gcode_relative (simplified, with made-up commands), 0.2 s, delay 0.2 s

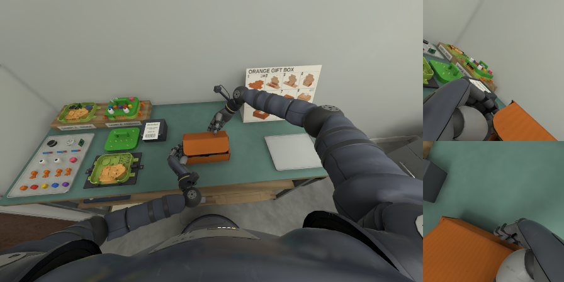R 559 -58 108, -64 52 -57, 72 16 -67, 96, tips 15 -12 123, 21 106 124, 4 106 125, -12 107 122, -27 102 103. L 467 85 124, 94 -29 -19, -33 -91 -24, 0, tips 15 -41 124, 21 -56 126, 5 -53 125, -12 -53 120, -28 -51 109. Base. Head -6 56. Camera 120 -8 670, 56 -6 -83, -10 -99 0

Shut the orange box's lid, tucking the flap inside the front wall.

T1 G91 G1 X-2.8 Y-2.3 Z0.4
T2 G91 G1 X-2.3 Y0.8 Z0.7
T2 M100 (thumb) 1.9 9.8 3.4
T2 M100 (index) 0.6 -9.7 3.5
T2 M100 (middle) -0.2 -1.1 0.2
T2 M100 (ring) 0.0 -0.9 0.0
